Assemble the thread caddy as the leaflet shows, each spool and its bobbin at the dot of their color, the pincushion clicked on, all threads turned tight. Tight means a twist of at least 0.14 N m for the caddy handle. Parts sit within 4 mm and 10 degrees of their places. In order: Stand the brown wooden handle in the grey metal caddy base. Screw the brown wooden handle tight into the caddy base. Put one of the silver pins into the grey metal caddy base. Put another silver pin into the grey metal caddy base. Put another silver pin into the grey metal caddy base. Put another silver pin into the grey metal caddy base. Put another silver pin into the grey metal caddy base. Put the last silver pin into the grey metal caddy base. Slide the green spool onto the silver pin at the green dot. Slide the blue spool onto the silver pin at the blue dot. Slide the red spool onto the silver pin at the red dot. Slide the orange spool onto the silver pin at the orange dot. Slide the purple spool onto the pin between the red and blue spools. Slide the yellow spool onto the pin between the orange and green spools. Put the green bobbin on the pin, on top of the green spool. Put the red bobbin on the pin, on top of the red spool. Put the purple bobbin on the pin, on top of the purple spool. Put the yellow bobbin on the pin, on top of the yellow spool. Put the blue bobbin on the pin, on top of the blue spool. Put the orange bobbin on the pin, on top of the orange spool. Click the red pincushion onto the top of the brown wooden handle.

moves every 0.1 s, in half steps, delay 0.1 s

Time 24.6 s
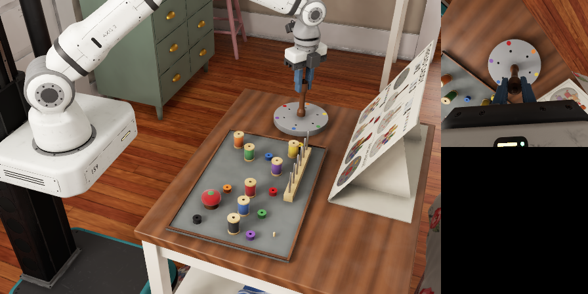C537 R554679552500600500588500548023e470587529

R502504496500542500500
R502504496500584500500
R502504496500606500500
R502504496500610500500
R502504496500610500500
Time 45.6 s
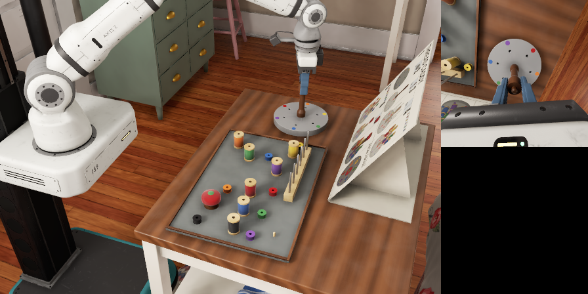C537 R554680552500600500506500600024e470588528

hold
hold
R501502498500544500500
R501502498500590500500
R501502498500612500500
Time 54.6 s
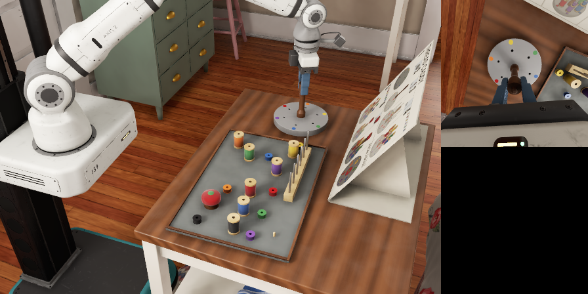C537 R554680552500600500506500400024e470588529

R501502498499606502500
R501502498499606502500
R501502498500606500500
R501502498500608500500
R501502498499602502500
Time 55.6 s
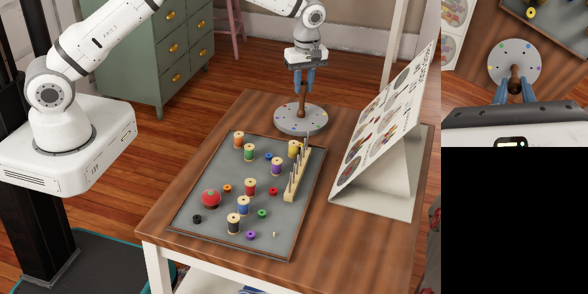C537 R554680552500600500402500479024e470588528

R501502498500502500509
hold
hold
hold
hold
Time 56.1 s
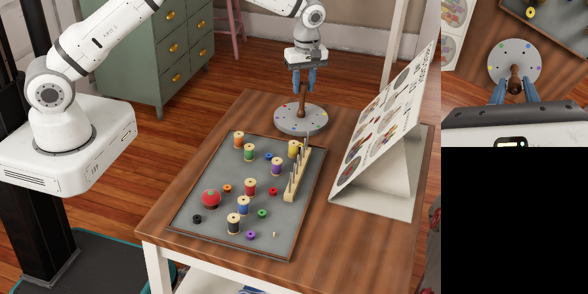C537 R554680552500600500402500480033e470588528

R501476498
R502452496
R501440494
R500452485499500502486
R502468460
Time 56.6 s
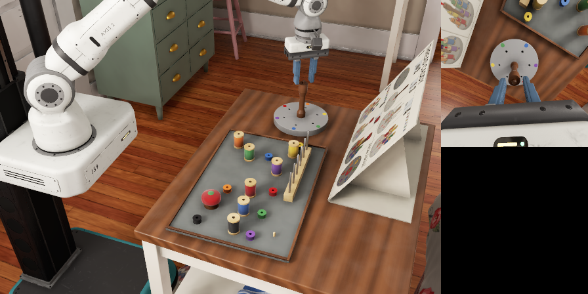C537 R554671551500600500402500480033e468585528

R499484430
R498498403
R498506393
R498518388
R497524390
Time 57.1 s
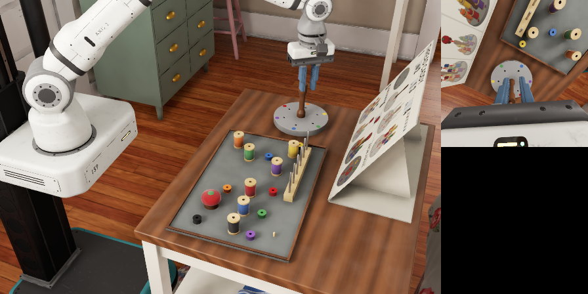C537 R553669531500600500402500480019e466581519

R496534396
R496544407
R498550434500500500500
R500544463
R500528485
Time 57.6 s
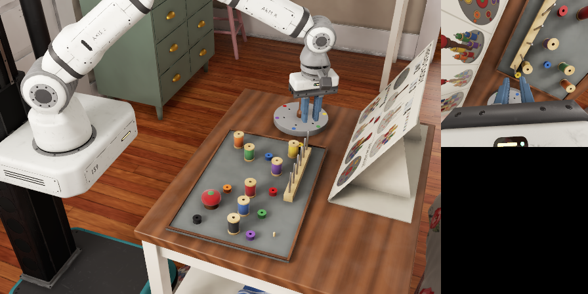C537 R552678509500600500402500480019e468581508

hold
hold
hold
R501512498
R499526497
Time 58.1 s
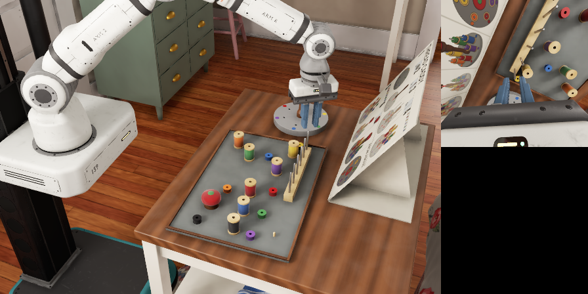C537 R552680508500600500402500480019e469582507

R499538497
R501540498
R501534498
R501524498
hold
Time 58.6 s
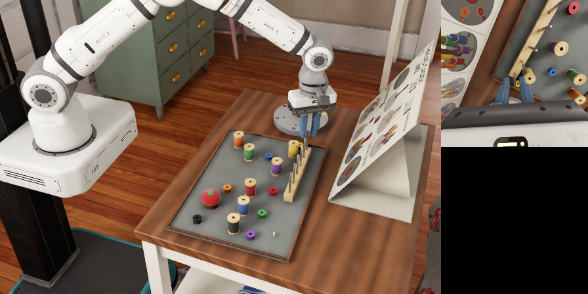C537 R552689508500600500402500480019e471585507

R501504498
R502502496500500500481
hold
hold
R501502498
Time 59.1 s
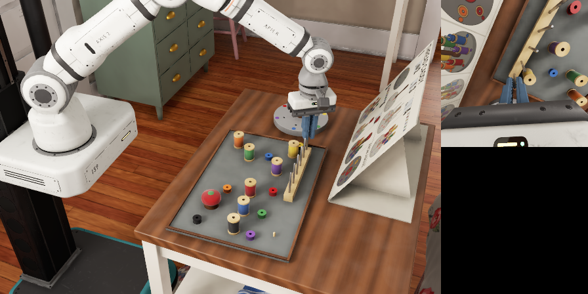C537 R552689508500600500402500480005e471586507

hold
hold
hold
hold
R501478498
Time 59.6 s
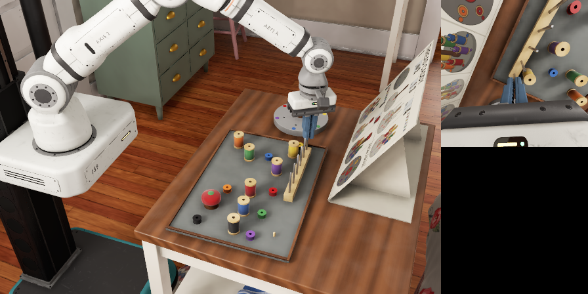C537 R552689508500600500402500480003e471586507

R501456498
R504446506
R510454517
R522454540
R531450561
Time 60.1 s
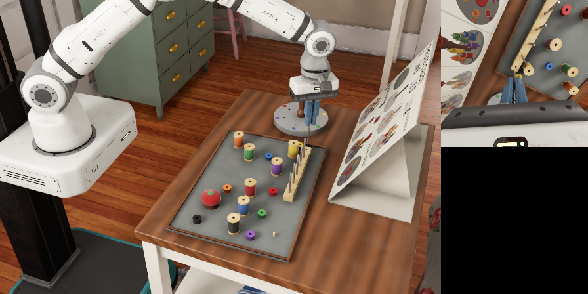C537 R554679511500600500402500480003e469582508

R534450578
R535456587
R530462593
R521468598
R509480602
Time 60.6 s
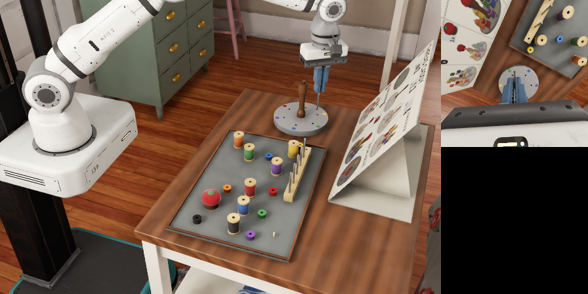C537 R561666533500600500402499480003e472587518

R500494602
R493518599
R488540590
R488566569
R489580545
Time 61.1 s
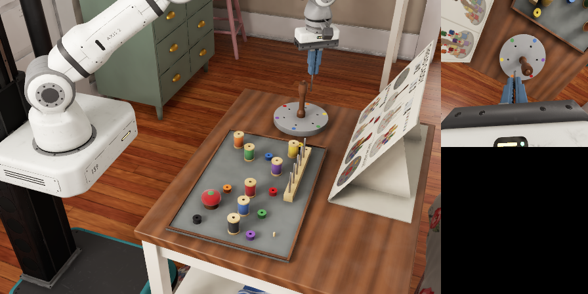C537 R560669558500600500402500480003e473592530

R495574522
R499554506
R501530498
R501514498
R501504498
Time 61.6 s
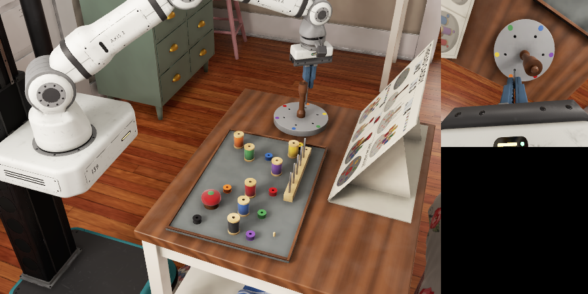C537 R559683563500600500402500480003e475597534

hold
hold
R499508497
R499514497
R499518497
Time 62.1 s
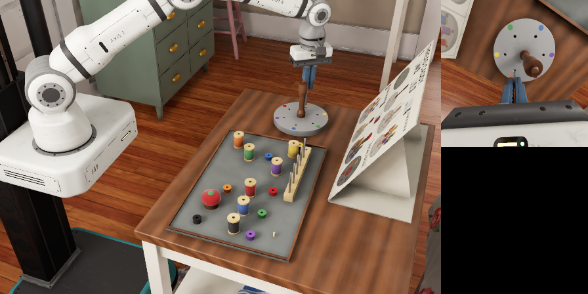C537 R559684563500600500402500480003e475597534

R502520496
R502522496
R502522496
R501514498
hold
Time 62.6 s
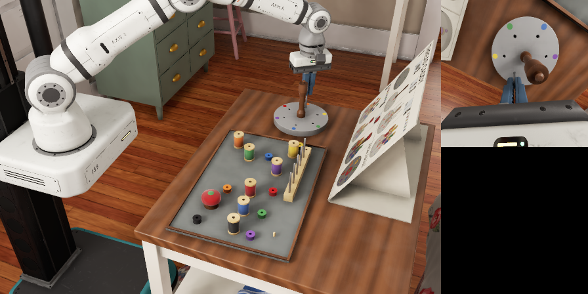C537 R559689563500600500402500480003e476599535

hold
hold
R501502498500500500513
hold
hold
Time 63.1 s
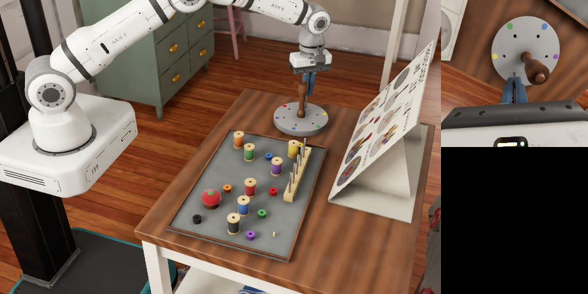C537 R559689563500600500402500480003e476599535

hold
hold
hold
hold
hold
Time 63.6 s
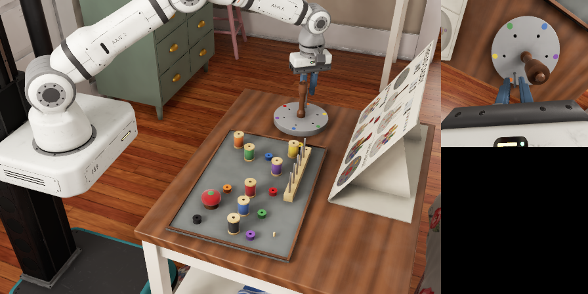C537 R559689563500600500402500480016e476599535

hold
hold
R499498497
R499476497
R502446496
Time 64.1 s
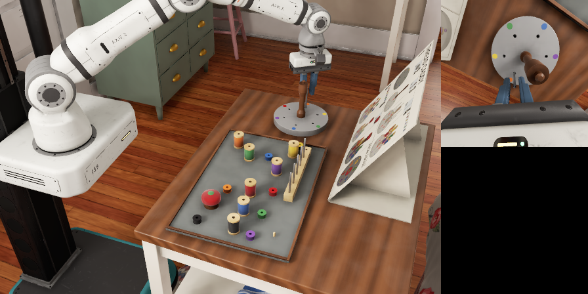C537 R559689563500600500402500480016e476599535

R501416492
R500402485500500500503
R497398466
R491408444
R489432419
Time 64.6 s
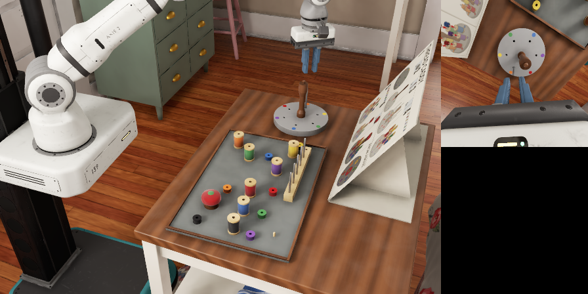C537 R558666558500600500402500480019e472591532

R486460400
R484490389
R483510386
R484526391
R485538393
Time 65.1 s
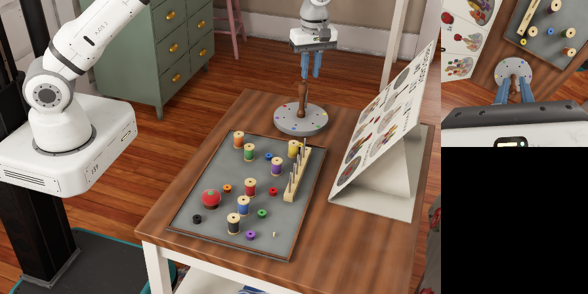C537 R554660533500600500402500480019e466580520

R484548395500500500500
R485554398
R486558405
R488562412
R492556433
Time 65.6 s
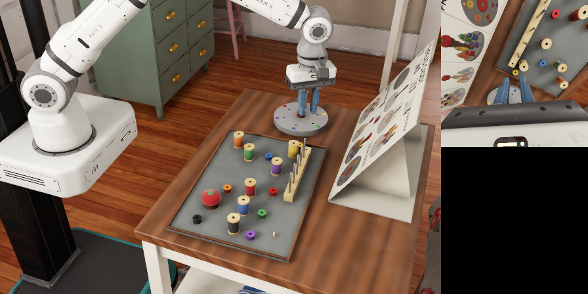C537 R550673507500600500402500480019e465578508

R495546456
R498528480
hold
hold
hold
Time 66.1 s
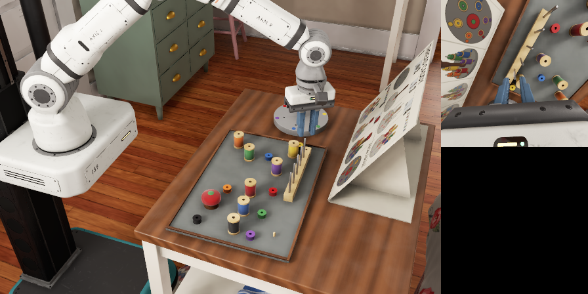C537 R549681500500600500402500480019e467580503

hold
R501512498
R501526498
R501538498
R501540498
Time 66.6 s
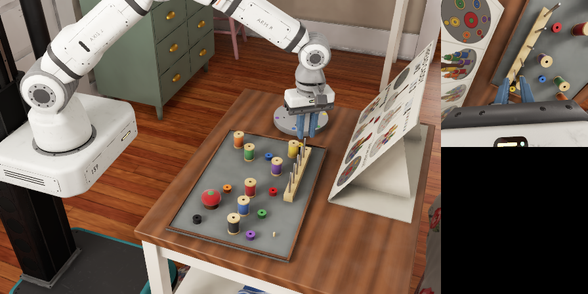C537 R549684500500600500402500480019e467581503

R499532497
R501524498
R501512498
hold
hold
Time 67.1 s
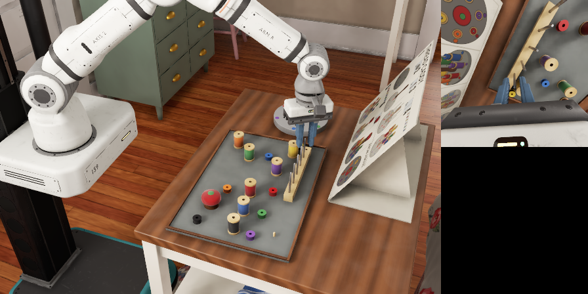C537 R549689500500600500402500480019e470583503

R501502498502500501481
hold
R502502496500500500500
hold
hold
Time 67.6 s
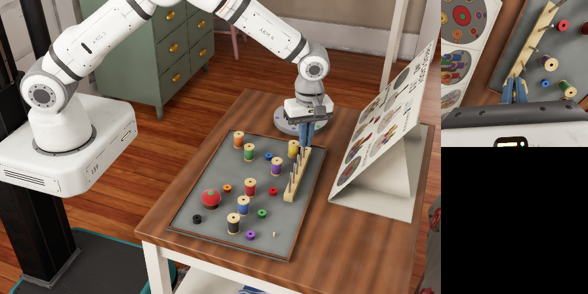C537 R549689500500600500402500480004e470583503

hold
hold
hold
R501478498
R501454498
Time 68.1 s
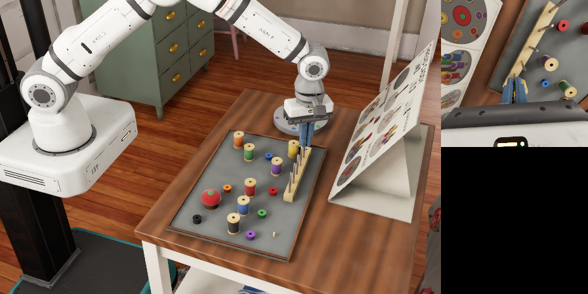C537 R549689500500600500402500480003e470583503

R497440501
R492444508
R480454533
R463466556
R452476577
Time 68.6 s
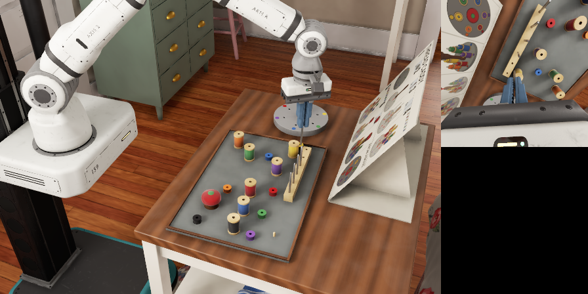C537 R546675504500600500402500480003e464577505

R452486588
R460494598
R471500603
R488506604
R504510604
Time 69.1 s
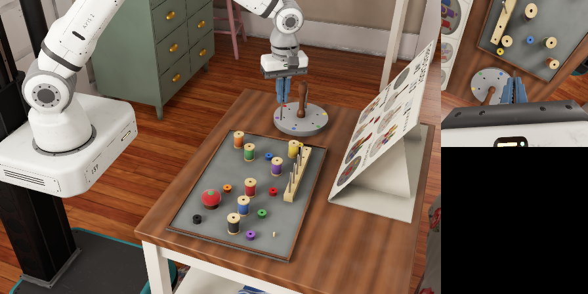C537 R536673529500600500402500480003e455569515

R521516603
R534522599
R543530592
R543536582
R535538556
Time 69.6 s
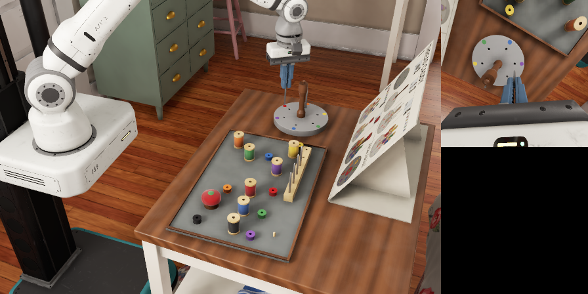C537 R543678555500600500402500480003e462578528

R520536530
R509524510
R503510503
R503502499
hold
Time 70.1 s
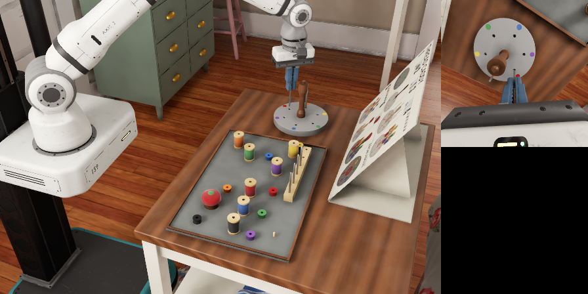C537 R546683562500600500402500480003e467585533

hold
R501508498
R501512498
R501518498
R502520496
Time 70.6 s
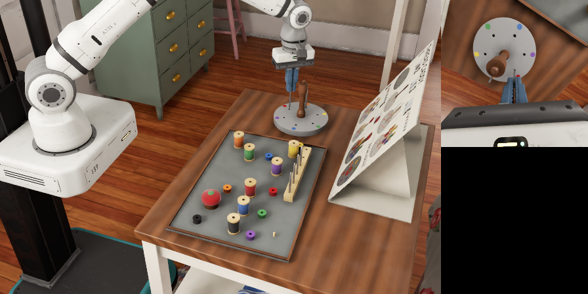C537 R547685562500600500402500480003e467586533

R502522496
R502522496
hold
R501506498
hold
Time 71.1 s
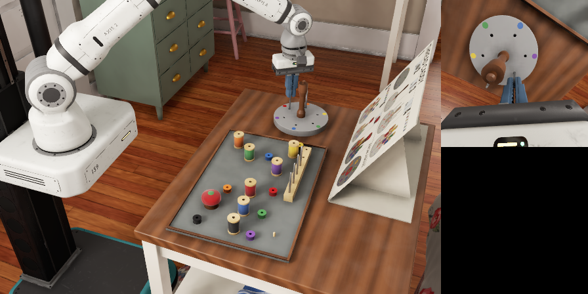C537 R547689562500600500402500480003e469588534

hold
R502502496500500500513
hold
hold
hold
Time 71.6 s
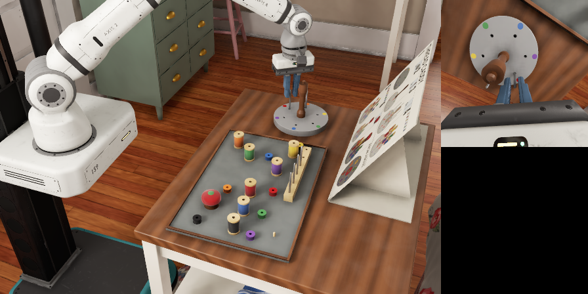C537 R547689561500600500402500480016e469588534

hold
hold
hold
R501474498
R501446498
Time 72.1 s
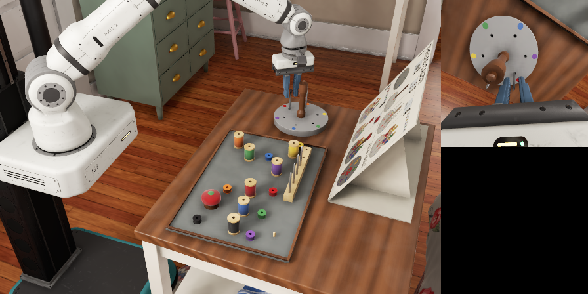C537 R547689561500600500402500480016e469588534

R498416488
R494408473500500500503
R487414444
R479432422
R477456401
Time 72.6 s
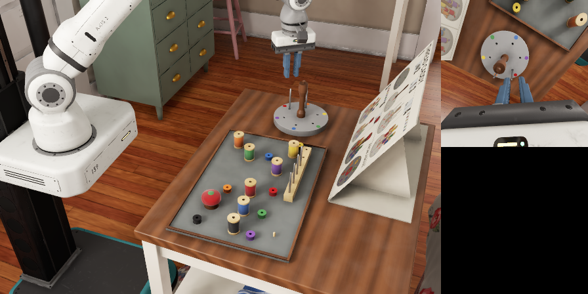C537 R545668554501600500402501480019e462578529

R478478393
R483498386
R490512385
R499522386
R504528389
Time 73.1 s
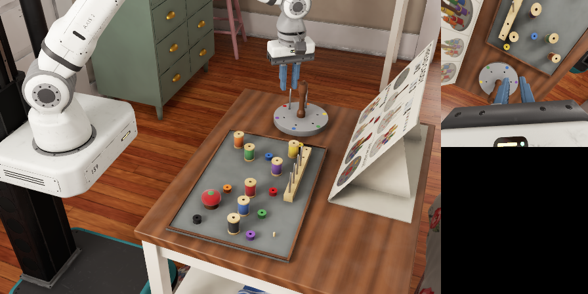C537 R540665527500600500402500480019e456570516

R512534390
R516540392
R522546398
R522546407
R518544427
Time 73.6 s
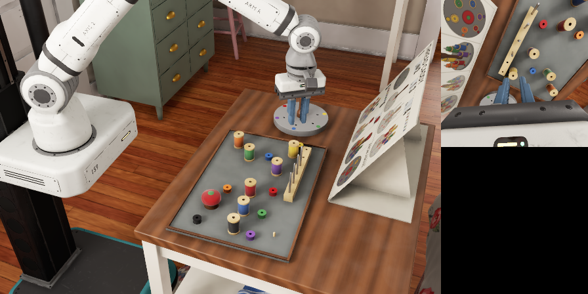C537 R544674500500600500402500480019e460573505

R512538451500500500500
R508522477
R504510491
R501502498
hold
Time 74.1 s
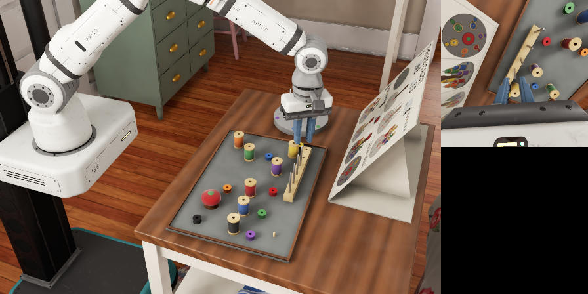C537 R546680491500600500402500480019e465578499

R501504498
R501514498
R501526498
R501536498
R501538498
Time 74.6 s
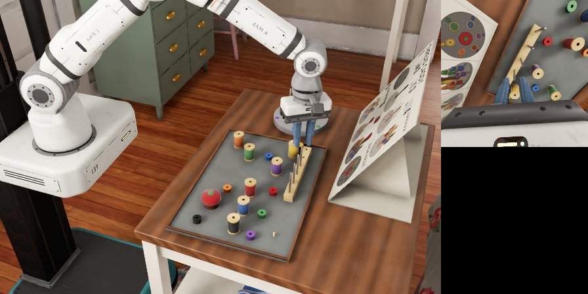C537 R546684491500600500402500480019e465579499

R501532498
R501522498
R502512496
hold
hold
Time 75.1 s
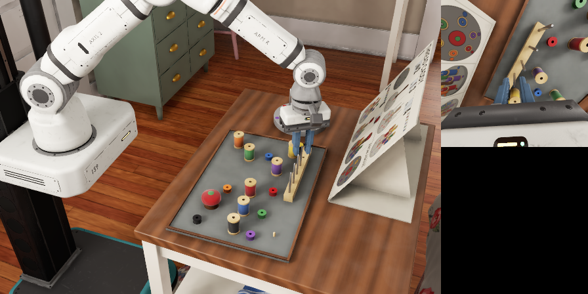C537 R546689491500600500402500480019e468582499

R501502498500500500481
hold
hold
hold
hold
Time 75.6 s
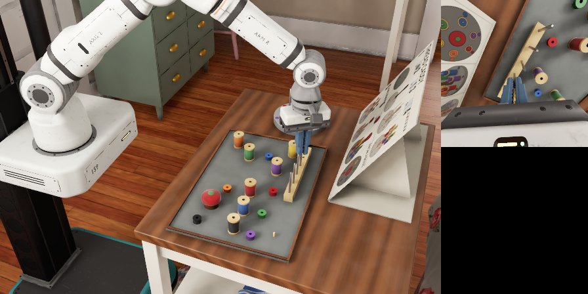C537 R546689491500600500402500480004e468582499

hold
hold
hold
R501478498
R501456498
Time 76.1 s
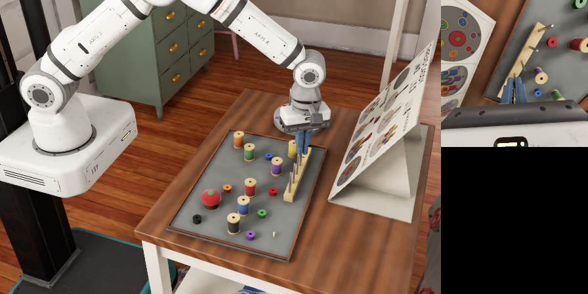C537 R546689491500600500402500480003e468582499

R501446503
R504452510
R514466532
R521476557
R529486580
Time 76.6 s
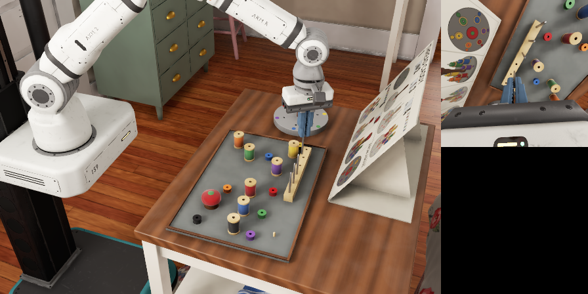C537 R547677496500600500402500480003e464577501

R532492592
R535496597
R536498598
R535500597
R534506599
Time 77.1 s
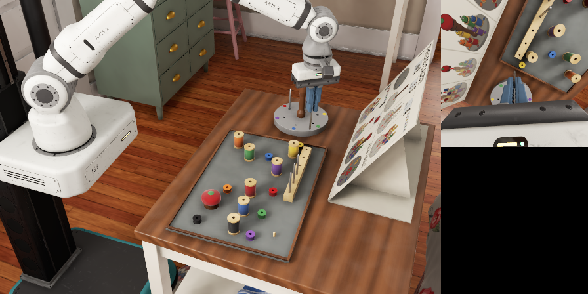C537 R556675521500600500402500480003e469582512

R534510599
R535514597
R532522592
R530530582
R521534559
